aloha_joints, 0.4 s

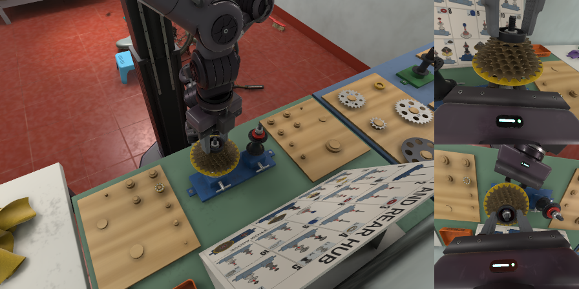R joints 101 10 -130 98 -51 6 -14, 426 -41 184, 0 0 -100, -19 98 0, 44. L joints 6 13 -83 74 61 -6 29, 423 -40 99, 94 -25 -21, -26 -97 0, 24. Torso joints 899. Base. Camera 746 -216 653, -53 30 -80, 49 87 0
[0.101, 0.225, -1.442, 1.286, 1.069, -0.107, 0.504, 0.21, 1.768, 0.168, -2.267, 1.719, -0.889, 0.104, -0.246, 0.40, 0.899, 0.000, 0.000, 0.000]

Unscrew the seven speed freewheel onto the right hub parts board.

[0.101, 0.229, -1.441, 1.296, 1.070, -0.111, 0.503, 0.00, 1.784, 0.153, -2.283, 1.722, -0.875, 0.116, -1.123, 0.30, 0.897, 0.000, 0.000, 0.000]
